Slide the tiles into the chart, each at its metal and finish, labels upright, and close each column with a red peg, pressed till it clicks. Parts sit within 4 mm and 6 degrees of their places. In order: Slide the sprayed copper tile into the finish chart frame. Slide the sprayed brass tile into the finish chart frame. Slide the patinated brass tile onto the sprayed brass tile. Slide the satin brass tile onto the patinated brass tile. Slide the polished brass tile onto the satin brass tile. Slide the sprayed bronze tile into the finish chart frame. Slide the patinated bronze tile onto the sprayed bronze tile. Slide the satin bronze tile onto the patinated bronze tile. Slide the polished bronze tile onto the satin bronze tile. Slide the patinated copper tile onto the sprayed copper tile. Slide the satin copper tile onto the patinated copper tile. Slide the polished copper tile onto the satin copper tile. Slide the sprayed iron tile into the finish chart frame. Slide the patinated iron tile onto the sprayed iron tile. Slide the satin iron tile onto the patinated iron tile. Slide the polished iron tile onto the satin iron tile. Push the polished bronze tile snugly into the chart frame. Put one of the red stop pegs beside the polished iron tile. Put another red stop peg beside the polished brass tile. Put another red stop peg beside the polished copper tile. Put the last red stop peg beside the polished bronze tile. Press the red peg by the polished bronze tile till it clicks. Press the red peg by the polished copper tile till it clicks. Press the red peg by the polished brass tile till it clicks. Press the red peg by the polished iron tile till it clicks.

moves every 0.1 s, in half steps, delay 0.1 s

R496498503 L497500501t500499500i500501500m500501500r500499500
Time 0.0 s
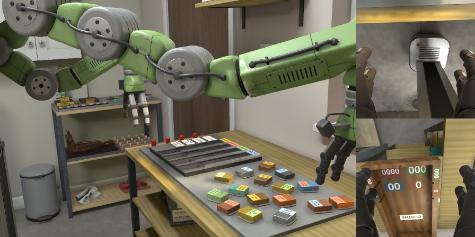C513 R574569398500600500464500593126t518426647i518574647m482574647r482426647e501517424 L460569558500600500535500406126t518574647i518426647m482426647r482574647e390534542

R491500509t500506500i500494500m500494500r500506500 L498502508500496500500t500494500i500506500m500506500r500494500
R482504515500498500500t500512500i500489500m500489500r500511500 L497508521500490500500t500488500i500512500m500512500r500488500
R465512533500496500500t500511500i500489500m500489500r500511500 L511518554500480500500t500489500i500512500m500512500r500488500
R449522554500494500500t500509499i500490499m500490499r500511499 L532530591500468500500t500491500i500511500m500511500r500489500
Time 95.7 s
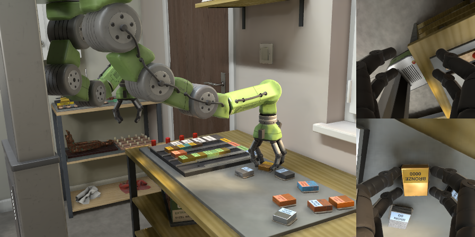C513 R573615558500600499576500435041t519472647i518529647m482529646r482471647e510547513 L441591650500600500600500494058t518538647i518463647m482463647r482536647e416549580

Rt499500500i500499500m500495500r500505500
R498496499t500503499i500494499m500495499r500505499
R498486499t500510497i500484495m500486496r500514496
R498470499t500517495i500476492m500477492r500523492
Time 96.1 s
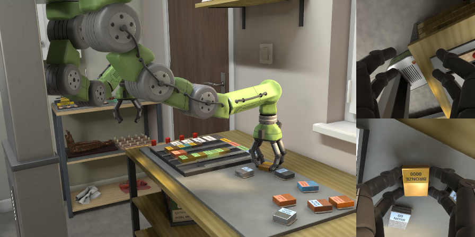C513 R573615558500600500576500435037t518474647i518527647m482527647r482474647e510547513 L441591650500600500600500494058t518538647i518463647m482463647r482536647e416549580

R497454498500502500500t500518494i500475491m500475491r500525491
R492446498500506500500e497496501
R481456505500518500500i500475491e490502501
R465474513500534500500e482510504
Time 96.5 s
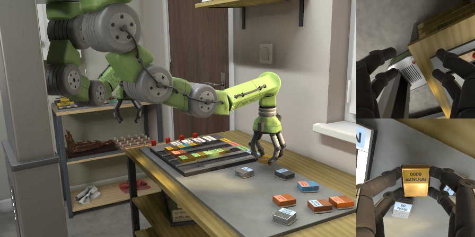C513 R572607558500600500575500434034t518475646i518526646m482525646r482475646e509547513 L441590650500600500600500494058t518538647i518463647m482463647r482536647e416549580

R445490520499556502500e469520503
R428498526499572502500e459528504
R418500532499582502500e454530504
R415498533500586500500e452528503
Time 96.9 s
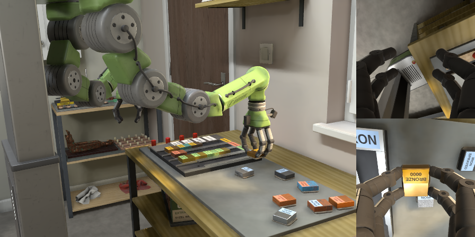C513 R562604562500600500546500411034t518475646i518526646m482525646r482475646e503551513 L441591650500600500600500494058t518538647i518463647m482463647r482536647e416549580

R413498532500588500500e456528505 Le501498503
R413498532499588502500
R413500534501588503500
R413500534501588503500
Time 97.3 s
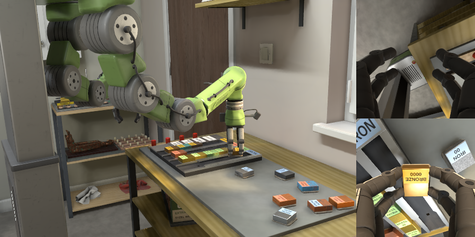C513 R544604569500600500485500401034t518475646i518526646m482525646r482475646e493557514 L441591650500600500600500494058t518538647i518463647m482463647r482536647e416549580

R413500532499590502500
R413498532500590500500
R413500534500588500500
R413500532499588502500
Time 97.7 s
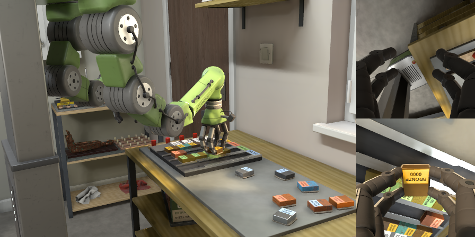C513 R524604578501600500423501436034t518475646i518526646m482525646r482475646e482563515 L441591651500600500600500494058t518538647i518463647m482463647r482536647e416549580

R415498533501590503500
R415498533502590501500
R413498532500588500500
R413498534499588502500
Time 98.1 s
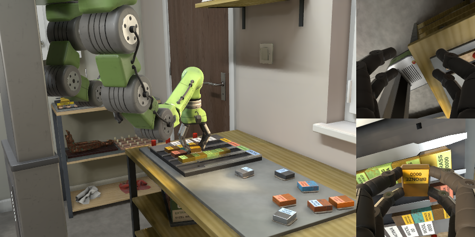C513 R506604585501600500400501494034t518475646i518526646m482525646r482475646e475565518 L441591651500600500600500494058t518538647i518463647m482463647r482536647e416549580

R413498534501588503500
R415498533502588501500
R416498531500588500500
R419498530500586500500
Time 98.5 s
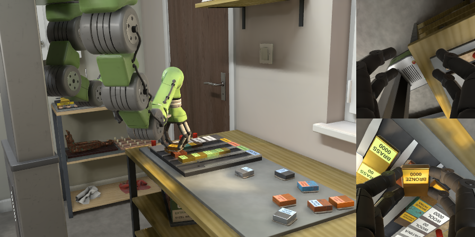C513 R488604593501600500416501555034t518475646i518526646m482525646r482475646e469565522 L441591651500600500600500494058t518538647i518463647m482463647r482536647e416549580

R428502526502576501500
R443504521502560501500
R462514511501538503500
R481520505501520503500
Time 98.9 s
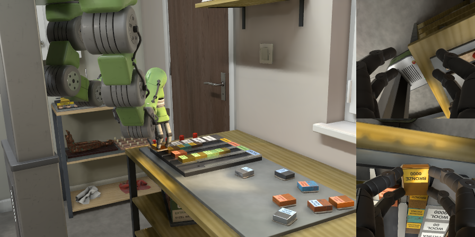C513 R474605598501600500452500588034t518475646i518526646m482525646r482475646e464565525 L441591651500600500600500494058t518538647i518463647m482463647r482536647e416549580

R493518501500508500500
R498508499
hold
R500498496502500501500
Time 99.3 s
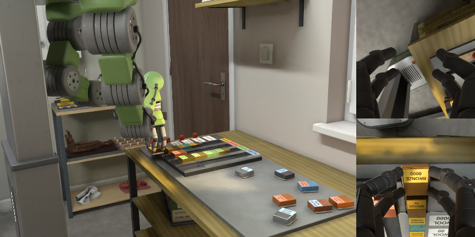C513 R473608599500600500457501590034t518475646i518526646m482525646r482475646e464565525 L441591650500600500600500494058t518538647i518463647m482463647r482536647e416549580

hold
R499498497
R499500497
R501506498
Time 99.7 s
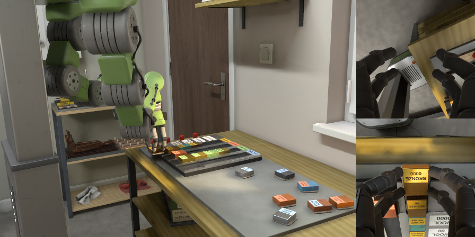C513 R473608599500600500458500591034t518475646i518526646m482525646r482475646e464565524 L441591650500600500600500494058t518538647i518463647m482463647r482536647e416549580

R504512500
R506514501
R510512503
R519506506
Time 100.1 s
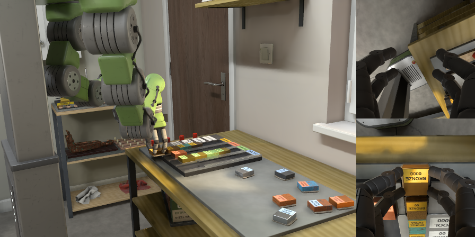C513 R474611599500600500457500590034t518475646i518526646m482525646r482475646e465565525 L441591651500600500600500494058t518538647i518463647m482463647r482536647e416549580

R529504509
R538504514500498500500
R544504515
R542502514
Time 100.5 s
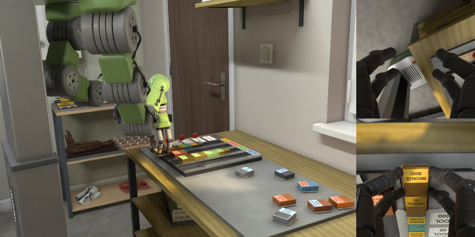C513 R480611602500600500457500590034t519475646i518526646m482525646r482475646e468562528 L440590650500600500600500494058t518538647i518463647m482463647r482536647e416549580

R540502515
R530502512
R520502505
R509502500
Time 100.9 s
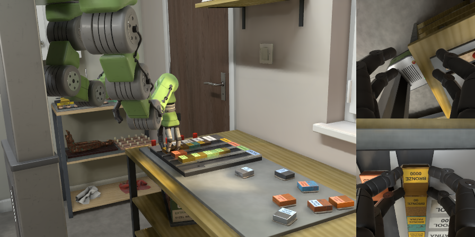C513 R487611606500600500457500590034t519475646i518526646m482525646r482475646e471559531 L441591650500600500600500494058t518538647i518463647m482463647r482536647e416549580

hold
hold
R504504497t500513496i499481494m499482494r499518494
R505504498t500504499i500493499m500494499r500506499
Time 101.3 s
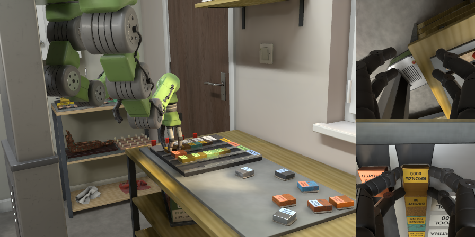C513 R488611606500600500457500590035t519475646i518526646m482525646r482475646e471559531 L441590650500600500600500494058t518538647i518463647m482463647r482536647e416549580

R505502498t500499500i500501500m500501500r500499500
Rt500499500i500501500m500501500r500499500
Rt500498500i500502500m500501500r500499500
R499496497t500498500i500502500m500502500r500498500
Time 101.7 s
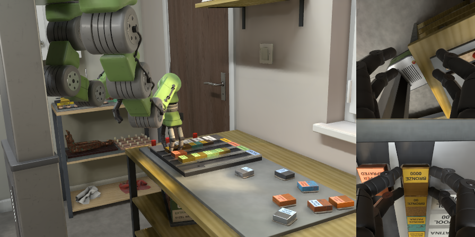C513 R489611606500600500457500590039t519473647i518528647m482527646r482473646e471559532 L441591651500600500600500494058t518538647i518463647m482463647r482536647e416549580

R500480496t500494500i500505500m500506500r500494500
R501466494t500491500i500508500m500510500r500489500
R512468486500502500500m500508500r500492500
R526480473500504500500
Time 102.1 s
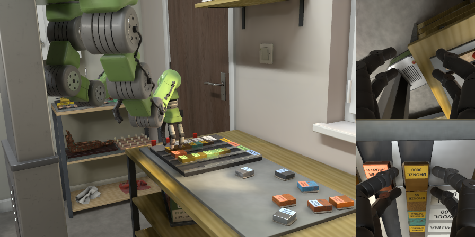C513 R489607606500600500457500590052t519466647i518534647m482534646r482466646e472559532 L441591651500600500600500494058t518538647i518463647m482463647r482536647e416549580

R548490451500506500500t500498500
R568496435500508500500
R583500421500510500500
R591500415500510500500
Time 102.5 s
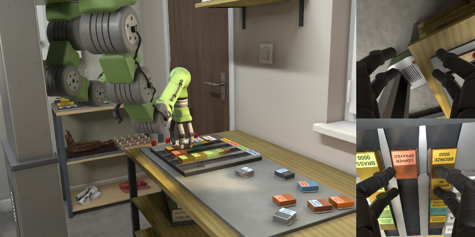C513 R501605596500600501461499592057t519463647i518536647m482537646r482464646e475562526 L441591651500600500600500494058t518538647i518463647m482463647r482536647e416549580

R594498413498510499500
R595498411498510499500
R595500411498510499500
R595500411498510499500
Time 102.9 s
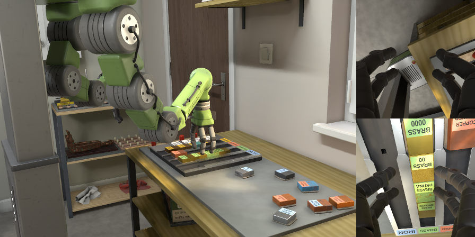C513 R523605575500600501469499595057t519463647i518536647m482537646r482464646e483567513 L441591650500600500600500494058t518538647i518463647m482463647r482536647e416549580

R595500411498510499500
R595500411498512499500
R594498410498512499500
R595498411500510500500
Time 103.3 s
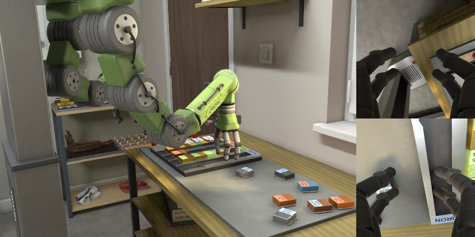C513 R543605557500600500477500597057t519463647i518536647m482537646r482464646e490567506 L441591650500600500600500494058t518538647i518463647m482463647r482536647e416549580

R594500413500510500500
R594498413498510499500
R594498410499510497500
R594498410499510497500
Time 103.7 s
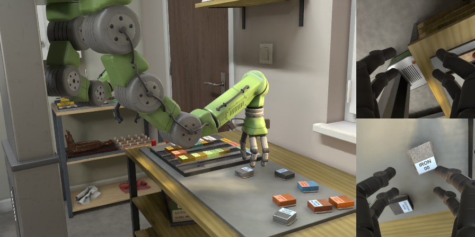C513 R563605539500600500484500599057t519463647i518536647m482537646r482464646e500564501 L441590650500600500600500494058t518538647i518463647m482463647r482536647e416549580

R594498410499512497500
R594498413498512499500
R590498417500510500500
R581498424501508498500
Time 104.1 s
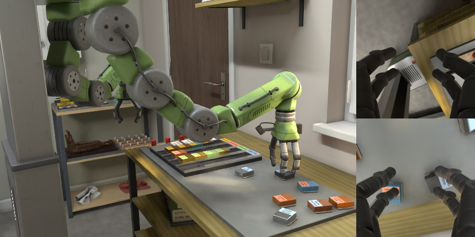C513 R583605521499600500491500600057t519463647i518536647m482537646r482464646e512558495 L441590650500600500600500494058t518538647i518463647m482463647r482536647e416549580

R564504439499508497500
R542510457499506497500
R521514479
R507514492
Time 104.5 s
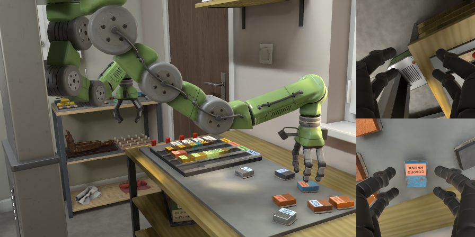C513 R593607511500600500495500600057t519463647i518536647m482537646r482464646e518553492 L441590650500600500600500494058t518538647i518463647m482463647r482536647e416549580

R500508500
hold
hold
hold
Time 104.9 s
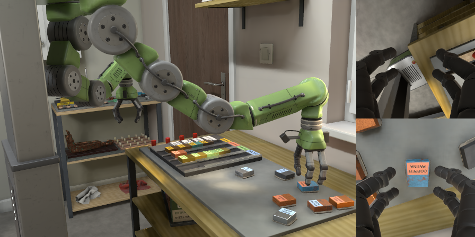C513 R593609511500600500495500600057t519463647i518536647m482537646r482464646e519553492 L441590650500600500600500494058t518538647i518463647m482463647r482536647e416549580

hold
hold
hold
R497498501
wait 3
R497508501t500505500i500495500m500495500r500505500
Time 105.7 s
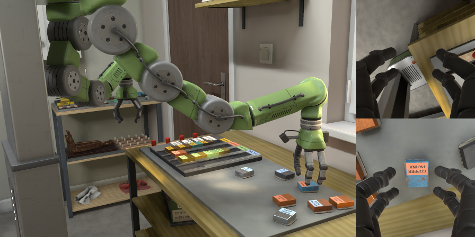C513 R593609512500600500495500600057t519463647i518536647m482537646r482464646e519553492 L441590650500600500600500494058t518538647i518463647m482463647r482536647e416549580

R496516503
R496526503500502500500t500505500i500495500
R497530501t500505500i500495500m500495500r500505500
R497524501t500505500i500495500r500505500
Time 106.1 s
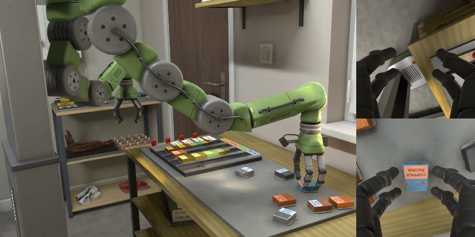C513 R593613512500600500496500600047t519468647i518532647m482533646r482468646e519553492 L441590650500600500600500494058t518538647i518463647m482463647r482536647e416549580

R498510499t500505500i500495500m500495500
Rt500505500i500495500m500496500r500505500
Rt500505500i500495500m500496500r500504500
Rt500500499i500499500m500496500r500504500
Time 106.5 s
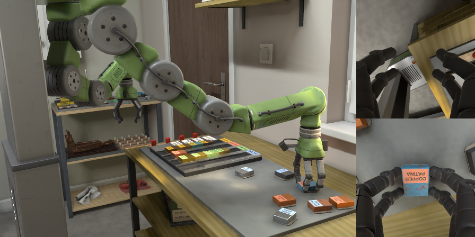C513 R593615512500600500496500600037t519474647i518527647m482528646r482473646e518554492 L441590650500600500600500494058t518538647i518463647m482463647r482536647e416549580

R498496499t500504499i500493498m500495499r500505499
R498486499t500511497i500483495m500485496r500514496
R497472501t500518494i500475491m500477492r500523492
R496456500t500518494i500474490m500476491r500525491
R492446502
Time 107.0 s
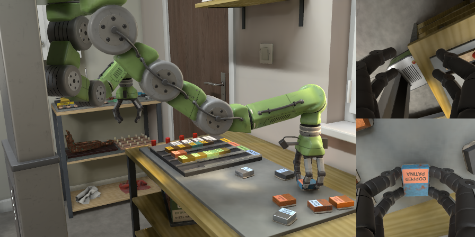C513 R593613512500600500496500600035t519475646i518526647m482526646r482475646e518554492 L441590650500600500600500494058t518538647i518463647m482463647r482536647e416549580

R477454512500498500500
R458472527500496500500i500475491m500477492
R431488542499492502500
R410496555499490502500
